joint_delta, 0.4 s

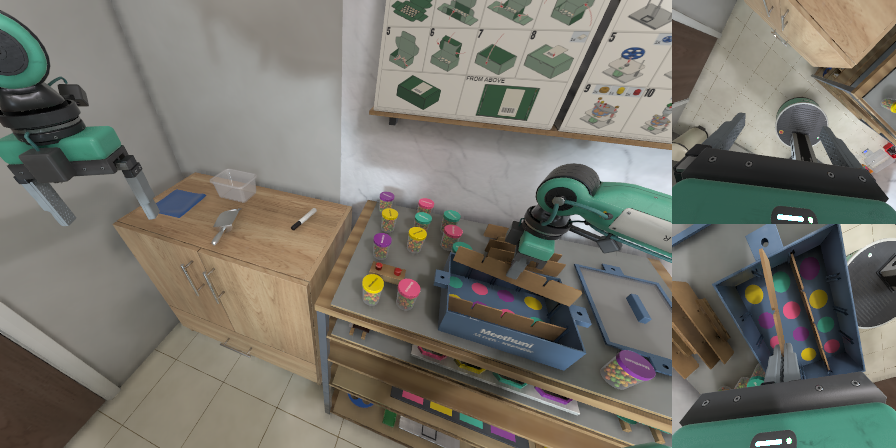R joints 84 82 -83 118 -91 92 -13, 461 -445 129, 1 -1 -100, -76 65 -1, 2. L joints 129 55 -106 110 116 -98 53, 501 284 333, 0 0 -100, 0 -100 0, 110. Torso joints 623. Base. Camera 139 -12 574, 76 -10 -64, -14 -99 0

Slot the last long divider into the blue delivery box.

R487501494501490484489498 B500500500
